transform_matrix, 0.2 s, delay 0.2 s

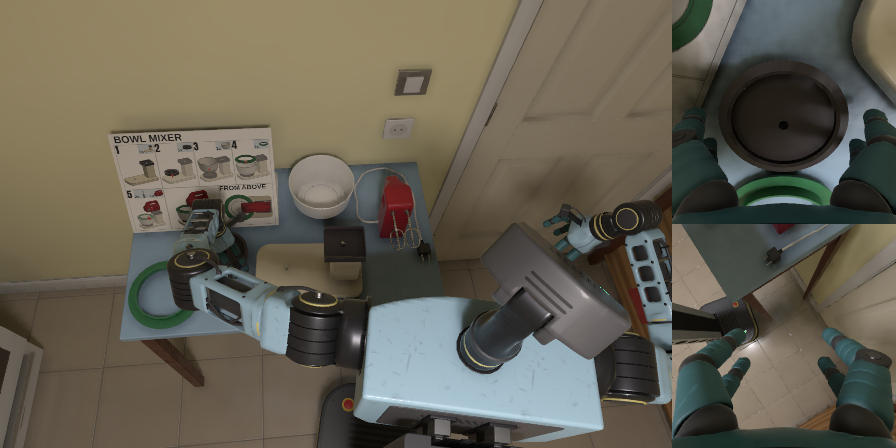R 436 -282 242, 14 40 -91, 94 -34 0, 79, tips 18 -47 131, 19 48 131, -19 48 131, -19 -48 131. L 407 544 20, 0 0 -100, -68 -73 0, 112, tips 19 85 120, 19 -84 121, -19 -83 122, -19 82 122. Base. Camera -142 207 1244, 49 2 -87, 12 -99 4
right matrix: 0.309 0.941 0.139 0.436 0.852 -0.339 0.399 -0.282 0.422 -0.005 -0.906 0.242; gripper: 0.079; thumb: 0.018 -0.047 0.131; index: 0.019 0.048 0.131; middle: -0.019 0.048 0.131; ring: -0.019 -0.048 0.131
left matrix: 0.729 -0.684 -0.004 0.407 -0.684 -0.729 -0.001 0.544 -0.002 0.003 -1.000 0.020; gripper: 0.112; thumb: 0.019 0.085 0.120; index: 0.019 -0.084 0.121; middle: -0.019 -0.083 0.122; ring: -0.019 0.082 0.122
base: 0.000 0.000 0.000

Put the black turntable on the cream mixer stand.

right matrix: 0.309 0.941 0.138 0.436 0.852 -0.339 0.399 -0.282 0.422 -0.005 -0.907 0.242; gripper: 0.080
left matrix: 0.729 -0.685 -0.001 0.407 -0.685 -0.729 0.002 0.543 -0.002 -0.001 -1.000 0.018; thumb: 0.019 0.073 0.127; index: 0.019 -0.073 0.127; middle: -0.019 -0.073 0.127; ring: -0.019 0.071 0.128
